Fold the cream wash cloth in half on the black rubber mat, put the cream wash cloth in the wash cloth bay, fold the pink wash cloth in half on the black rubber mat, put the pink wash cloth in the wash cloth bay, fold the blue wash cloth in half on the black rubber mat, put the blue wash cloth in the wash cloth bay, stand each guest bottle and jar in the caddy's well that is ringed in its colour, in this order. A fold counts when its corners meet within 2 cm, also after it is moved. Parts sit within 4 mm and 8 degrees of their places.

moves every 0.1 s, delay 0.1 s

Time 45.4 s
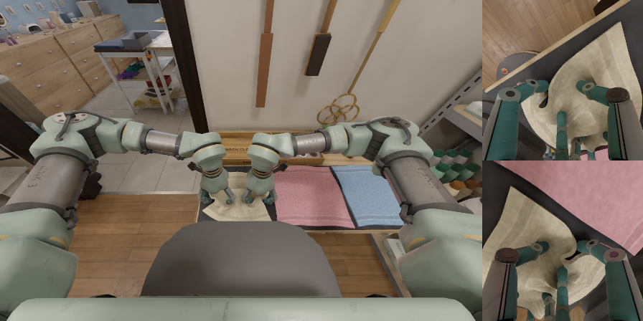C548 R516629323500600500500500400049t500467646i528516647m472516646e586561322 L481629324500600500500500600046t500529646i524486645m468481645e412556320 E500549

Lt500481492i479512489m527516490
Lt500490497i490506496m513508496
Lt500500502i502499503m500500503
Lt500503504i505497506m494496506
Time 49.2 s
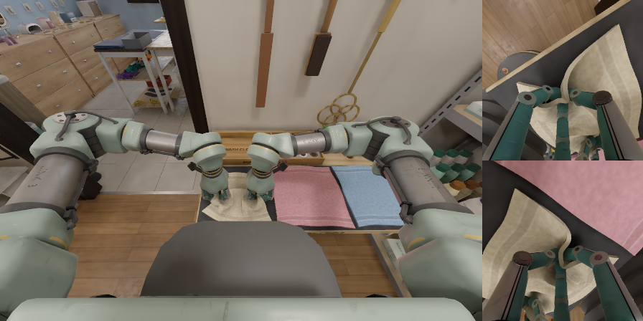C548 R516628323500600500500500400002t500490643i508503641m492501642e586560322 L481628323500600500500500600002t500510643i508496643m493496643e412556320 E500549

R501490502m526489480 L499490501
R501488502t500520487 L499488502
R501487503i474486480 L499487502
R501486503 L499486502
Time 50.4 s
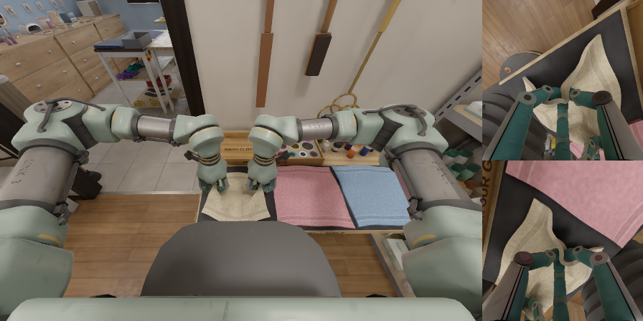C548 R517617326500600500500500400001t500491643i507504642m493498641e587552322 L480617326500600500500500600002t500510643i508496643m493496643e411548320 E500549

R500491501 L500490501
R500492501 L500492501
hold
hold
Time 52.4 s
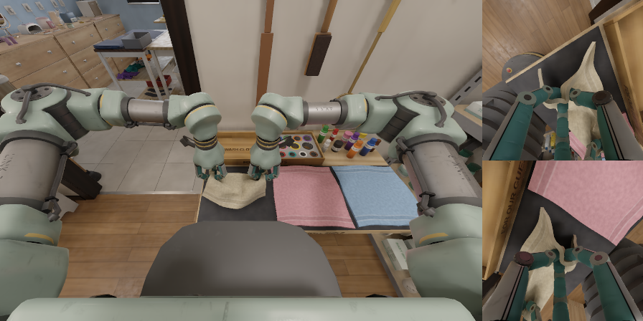C548 R519608332500600500500500400001t500491643i507504642m493498641e588545321 L478608331500600500500500600002t500510643i508496643m493496643e409541319 E500549

R503486508 L498486507
R503487507 L498486507
R503487507 L498487506
R503487507 L498488506
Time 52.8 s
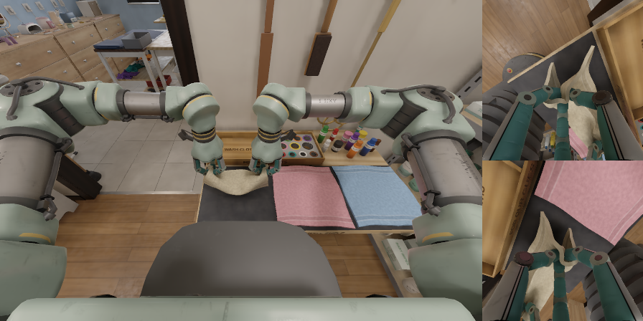C548 R520604334500600500500500400001t500491643i507504642m493498641e588542321 L477604334500600500500500600002t500510643i508496643m493496643e409538318 E500549

R502488506 L498488506
R502489505 L498488506
R502490505 L498489505
R502490504 L498490504
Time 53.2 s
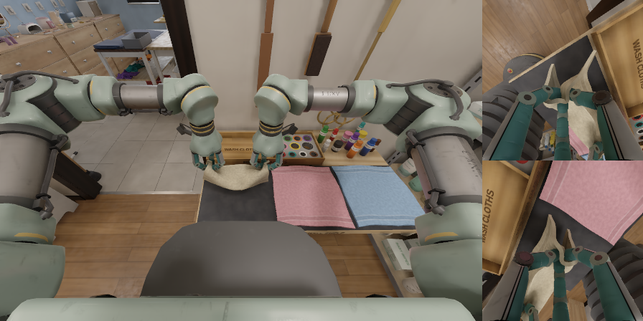C548 R520600336500600500500500400001t500491643i507504642m493498641e589540320 L477600336500600500500500600002t500510643i508496643m493496643e409536318 E500549

R502491504 L498492504
R502493503 L499493503
L499495502
R501497500
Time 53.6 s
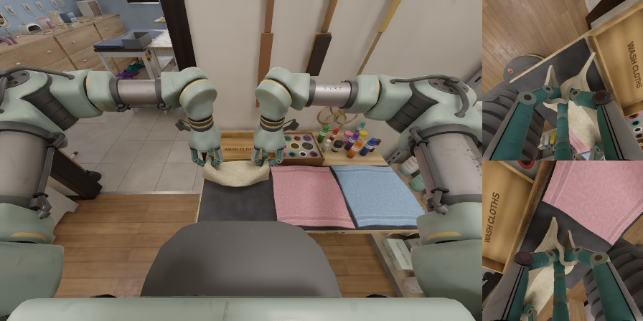C548 R521598338500600500500500400001t500491643i507504642m493498641e589539320 L476598338500600500500500600002t500510643i508496643m493496643e409535318 E500549

hold
hold
hold
hold
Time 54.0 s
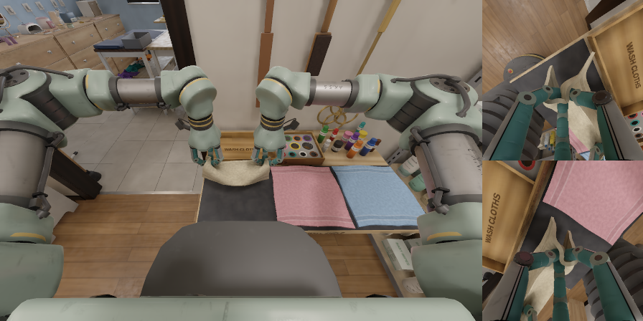C548 R521598338500600500500500400001t500491643i507504642m493498641e589538320 L476598338500600500500500600002t500510643i508496643m493496643e409535318 E500549

hold
hold
hold
hold
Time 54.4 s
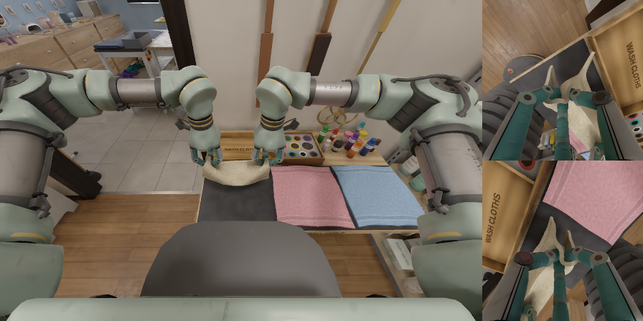C548 R521598338500600500500500400001t500491643i507504642m493498641e589538320 L476598338500600500500500600002t500510643i508496643m493496643e409535318 E500549

hold
hold
R500501499 L500501498
R500502498 L500502497
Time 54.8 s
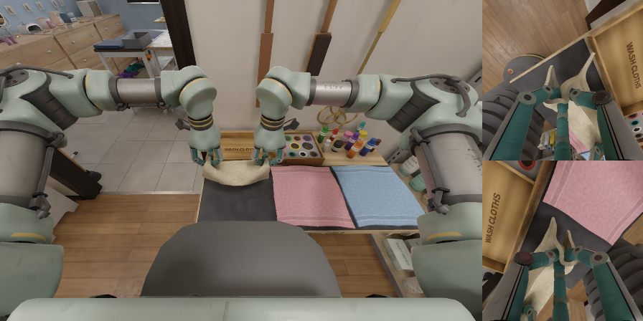C548 R521598338500600500500500400001t500491643i507504642m493498641e589538320 L476598338500600500500500600002t500510643i508496643m493496643e409535318 E500549

R501505497 L500505496
R501506496 L499506496
R501507495 L499507495
R501508494 L499507495
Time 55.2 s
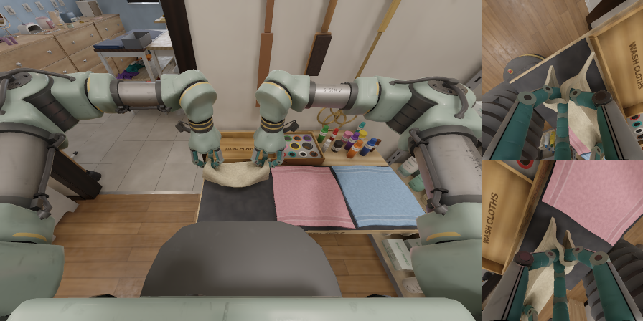C548 R521600337500600500500500400001t500491643i507504642m493498641e589540320 L476600337500600500500500600002t500510643i508496643m493496643e408536318 E500549

R501509493 L499508494
R502509493 L499509493
R502509492 L499510492
R501510492 L499510491
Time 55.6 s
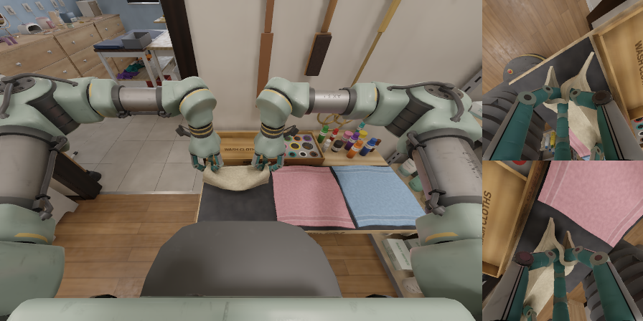C548 R522603335500600500500500400001t500491643i507504642m493498641e590542320 L476603335500600500500500600002t500510644i508496643m493496643e408538318 E500549

R501510490 L499510491
R501510490501500500500 L498510490501500500500
R501510488 L499510489
R501510487502500500500 L499510487502500500500
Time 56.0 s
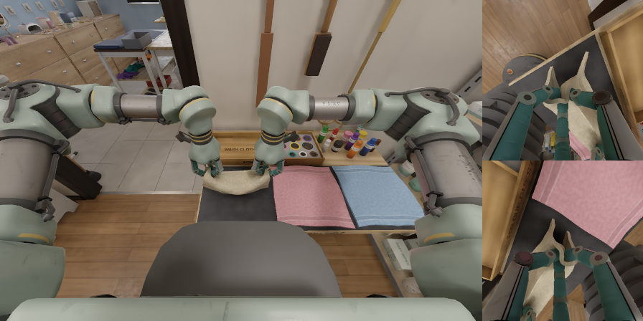C548 R522607333500600500500500400001t500491643i507504642m493498641e591544320 L475607332500600500500500600002t500510644i508496643m493496643e407541318 E500549

R501510486502500500500 L499510486
R501510486502500500500 L499510485503500500500
R501510485502500500500 L499510485
R501510485503500500500 L500510484503500500500
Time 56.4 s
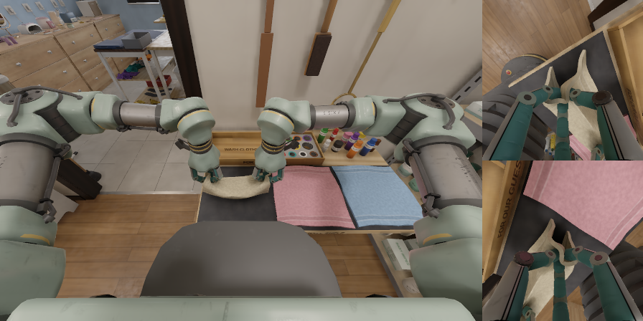C548 R522611329500600503500503400001t500491643i507504642m493498641e591547320 L475610328500600503500497600002t500510644i508496643m493496643e406543317 E500549

R501510485 L500510485
R501510485503500500500 L500510485502500500500
R501510485 L499510486502499500500
R501510485502500500500 L499510485502499500500
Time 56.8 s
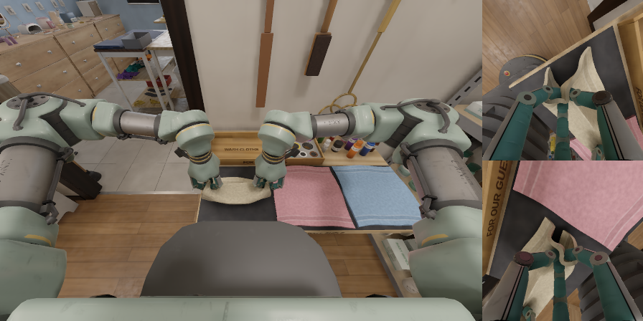C548 R522614324500600506500506400001t500491643i507504642m493498641e592550320 L475614324500600505500495600002t500510644i508496643m493496643e406546317 E500549

R501510486502500500500 L499510486502500500500
R501510486 L499510486502500500500
R501509486502500500500 L500509486
R501509486 L500509486502500500500
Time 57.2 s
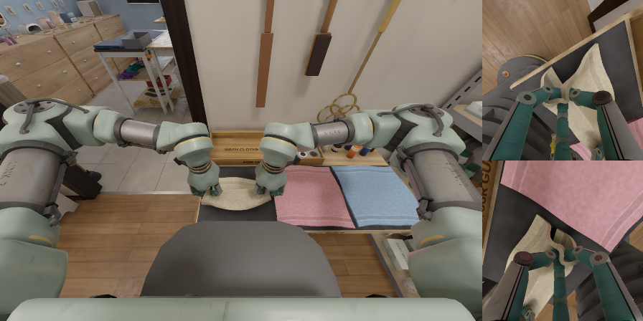C548 R522618320500600507500507400001t500491643i507504642m493498641e592552320 L475617320500600507500493600002t500510644i508496643m493496643e405548317 E500549

R501508486 L500509486
R501508487 L499508487
R500507488 L499507488
R500507489 L499507489
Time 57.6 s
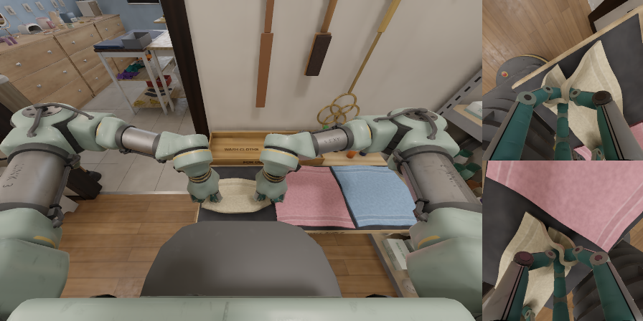C548 R522620316500600508500508400001t500491643i507504642m493498641e591555320 L475620316501600509500491600002t500510644i508496643m493496643e406551318 E500549

R500506489 L500507489500500501500
R501506489 L500506489
R501505490 L500505490
R501505491 L500504491
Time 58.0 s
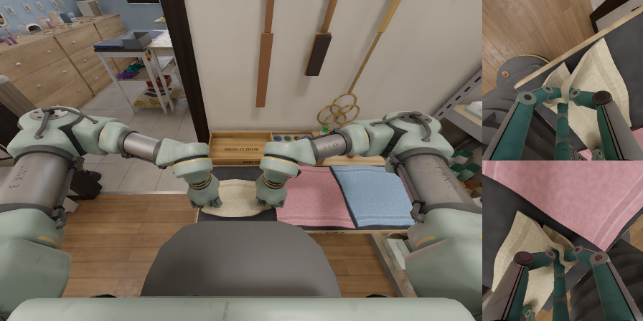C548 R522623313500600508500508400001t500491643i507504642m493498641e591557320 L475623313500600509500491600002t500510644i508496643m493496643e407553318 E500549

R501504492 L500503492
R500503494 L500503494
R500501496
hold
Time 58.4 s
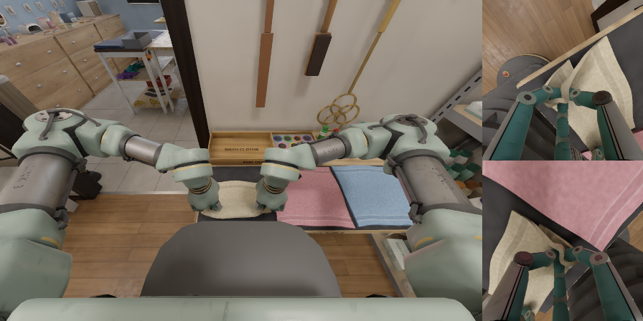C548 R522624312500600508500508400001t500491643i507504642m493498641e591558320 L475624311500600509500491600002t500510644i508496643m493496643e407554318 E500549

L499499498
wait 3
R501497500 L500497500
R501495501 L500495501
R501493502 L500493503
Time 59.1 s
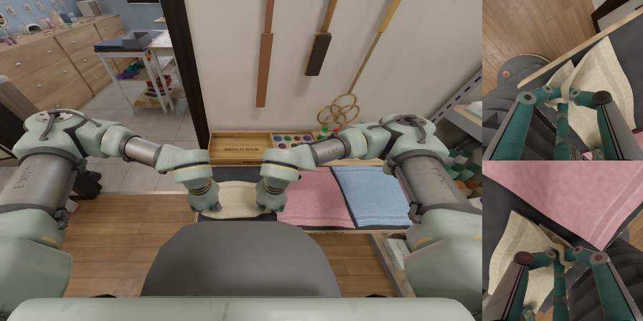C548 R522624312500600508500508400001t500491643i507504642m493498641e591558320 L475624311500600509500491600002t500510644i508496643m493496643e407554318 E500549

R500491503 L500491503
R500490504 L500490504
R500489505 L500489505
R501489505 L500488506
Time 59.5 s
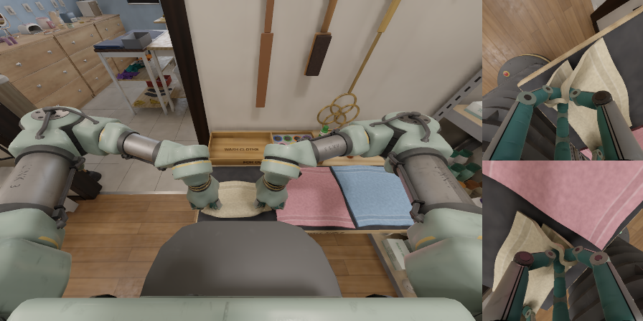C548 R522621313500600508500508400001t500491643i507504642m493498641e591556320 L475621313500600509500491600002t500510644i508496643m493496643e407552318 E500549

R501488506 L500488506
R501487507 L500487507
R500486508 L500486507
R500486508 L500485508
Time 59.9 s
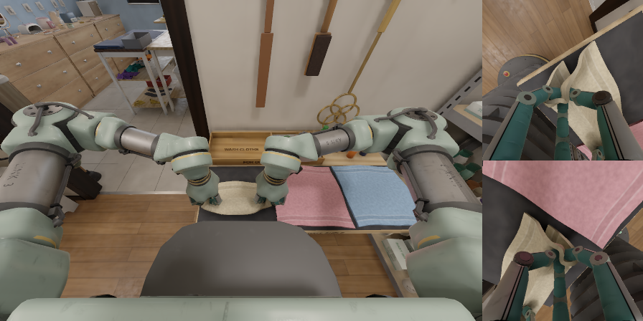C548 R522618315500600508501508400001t500491643i507504642m493498641e591553320 L475618315500600508500492600002t500510644i508496643m493496643e406549318 E500549

R500485509 L499485509
R501485509 L499485510
R500483511 L499484511
R500483512 L500482512
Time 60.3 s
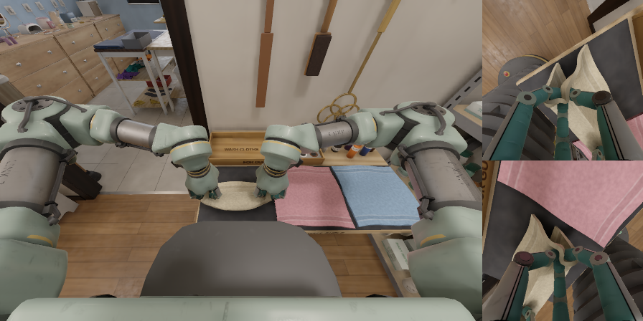C548 R522613318500600508500508400001t500491643i507504642m493498641e592550320 L475613318500600508500492600002t500510644i508496643m493496643e406546317 E500549

R500482513 L500481512
R501480514 L500480513
R501478515 L500479515
R500477516 L500477516
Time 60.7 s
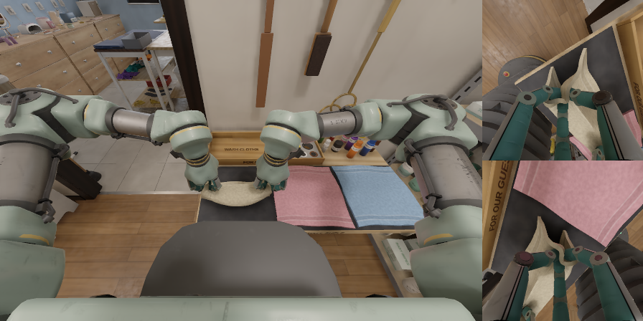C548 R522608323500600508500508400001t500491643i507504642m493498641e592545319 L475608323500600508500492600002t500510644i508496643m493496643e405542317 E500549

R500476517 L499476518
R500476518 L499475519
R500476520 L499476520
R500478521 L500478521
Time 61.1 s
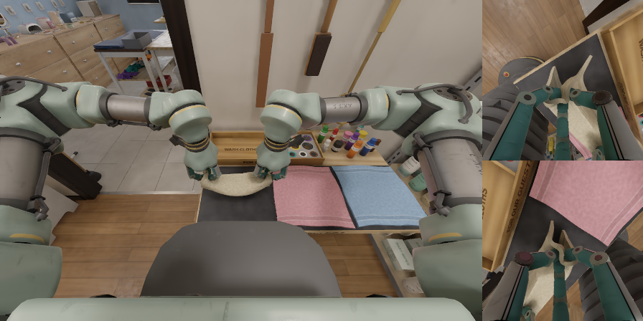C548 R522601329500600508500508400001t500491643i507504642m493498641e592540319 L474600329500600509500491600002t500510644i508496643m493496643e405536316 E500549

R500481522 L500481521
R501485522 L500485522
R501489523501500500500 L500489523
R501493526 L500493525501500500500
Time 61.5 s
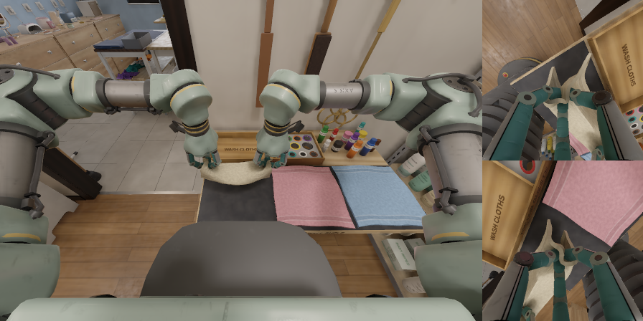C548 R522596336500600508500508400001t500491643i507504642m493498641e591537319 L475596336500600508500492600002t500510644i508496643m493496643e406533316 E500549

R500496528502500500500 L500495528502500500500
R500497529503500500500 L499497529503500500500
R500497528504500499500 L499497529503500500500
R501498524504500499500 L499498524504500500500
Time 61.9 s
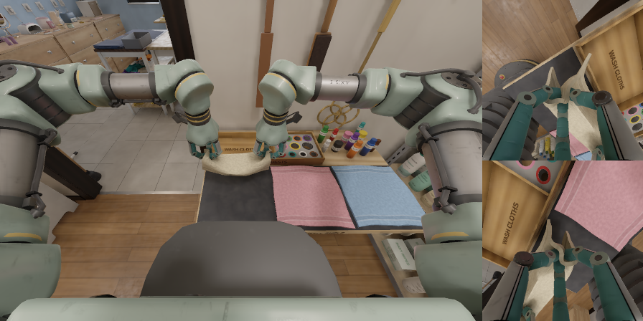C548 R522595345500599510501510401001t500491643i507504642m493498641e590536319 L475595345500599510500490599002t500510644i508496643m493496643e408532317 E500549

R501498518504500500500 L500498518504500500500
R501501511505500500500 L500501510505500500500
R500504504506501500500 L500505504506500500500
R500510499506501500500 L500510499506500500500
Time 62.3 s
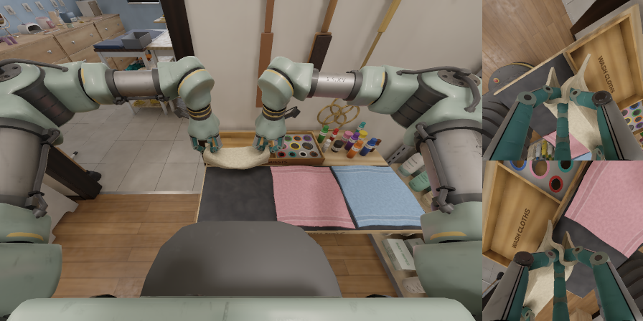C548 R522595350500599515501515401001t500491643i507504642m493498641e589535319 L475595350500599515500485599002t500510644i508496643m493496643e409533317 E500549

R500514497507500500500 L500514497507500500500
R501518496507500500500 L500517496507500500500
R501519496507500500500 L500519495507500500500
R501519494507500500500 L500519493507500500500e496510500
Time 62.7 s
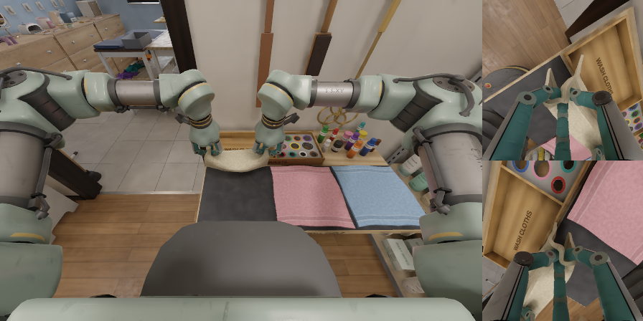C548 R522600350500598522500522402001t500491643i507504642m493498641e590539320 L475600350500598522500478598002t500510644i508496643m493496643e408536317 E500549

R500518491507500500500 L499519491508500500500
R500519487508500500500 L499518488508500500500
R500519485508500500500 L500519485508500500500
R501519483508500500500 L500519483507500500500
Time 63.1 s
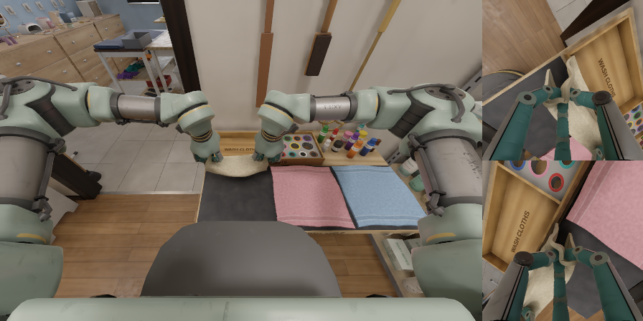C548 R522606347500595530500530405001t500491643i507504642m493498641e591543320 L474606347500595530500470595002t500510644i508496643m493496643e406539317 E500549

R501518482507500500500 L500518482507500500500
R501516482506500500500 L500517482506500500500
R501515483506500500500 L500516483506500500500
R500514483506500500500 L500515483506500500500
